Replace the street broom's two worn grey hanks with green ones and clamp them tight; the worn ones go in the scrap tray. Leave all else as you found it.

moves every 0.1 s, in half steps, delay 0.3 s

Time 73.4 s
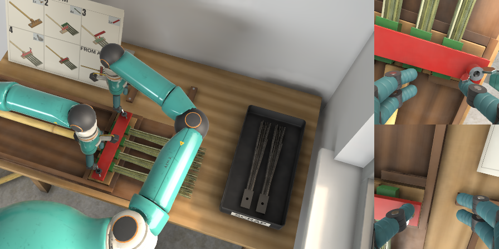C562 R461800431500600500504500600053t500463646i512533647m488533646e516751380 L445799380500600499495499400052t500537646i512468647m488467647e373745397

R494502447498484499500 L491500447500486500500t500502500
R467502457498484499500t500497500e501494498 L465500456500486500500
R450500477500486500500t500496500 L450500477500486500500t500505501
R443500501500486500500t500495500 L446500503500486500500
R448500524500486500500t500496500 L453502525497486500500t500504501
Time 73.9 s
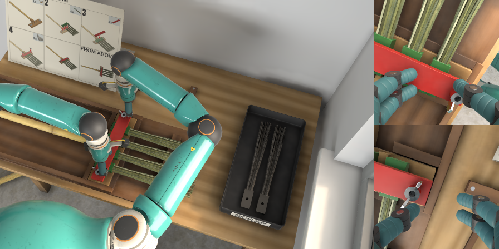C562 R465800422500600500490500599046t500470645i512533647m488533646e523751376 L449799371500600500509500400046t500530645i512468647m488467647e377742396

R470498542500486500500t500498500 L471502543499484502500
R494500550500486500500 L493502551500484500500
R519500543502486501500 L520500544500486500500t500497500
R536502528502486501500t500504500 L539500528500486500500t500495500
R551502504500484500500t500504500 L549500501502486501500t500495499
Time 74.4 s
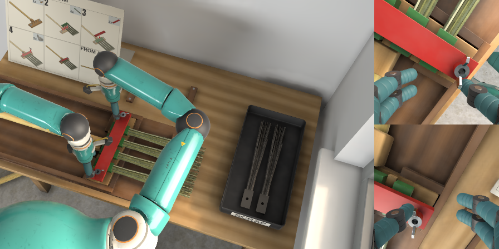C562 R454800426500600500477500597054t500462645i512533647m488533646e513751382 L438799375500600500523500403054t500538646i512468647m488467647e366743397

R550502479500484500500t500504500 L546500477503484500500t500496499
R527502455500484500500 L527500455501484498500
R502502445500486500500 L502502445501486498500
R475502453500486500500t500497501e505494496 L476500451500486500500t500503501
R456500466500486500500 L456500466500486500500t500504501
